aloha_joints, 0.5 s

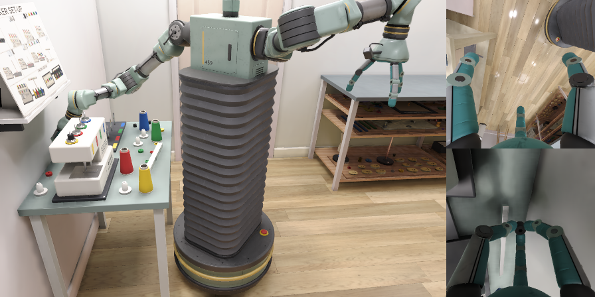R joints 12 48 -11 88 54 -92 107, 472 -558 50, 29 -34 -89, 25 -87 42, 14, tips 0 -15 146, 13 7 146, -13 7 146. L joints 106 24 65 110 25 127 85, 164 586 440, 0 0 -100, 0 -100 0, 142, tips 0 82 147, 71 -41 147, -71 -41 147. Torso joints 407. Base. Camera 1150 662 698, -76 -46 -46, -53 85 3
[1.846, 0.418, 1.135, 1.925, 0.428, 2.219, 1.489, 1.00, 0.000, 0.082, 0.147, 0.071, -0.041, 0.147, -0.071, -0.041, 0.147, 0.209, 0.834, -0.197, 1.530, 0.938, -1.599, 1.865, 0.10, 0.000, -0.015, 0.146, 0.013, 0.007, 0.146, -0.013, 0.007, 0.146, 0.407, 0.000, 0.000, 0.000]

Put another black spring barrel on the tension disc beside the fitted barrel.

[1.846, 0.419, 1.135, 1.925, 0.428, 2.219, 1.488, 1.00, 0.000, 0.082, 0.147, 0.071, -0.041, 0.147, -0.071, -0.041, 0.147, -0.044, 0.963, -0.095, 1.717, 0.870, -1.515, 1.911, 0.00, 0.000, -0.006, 0.142, 0.003, 0.000, 0.141, -0.003, 0.001, 0.141, 0.407, 0.000, 0.000, 0.000]
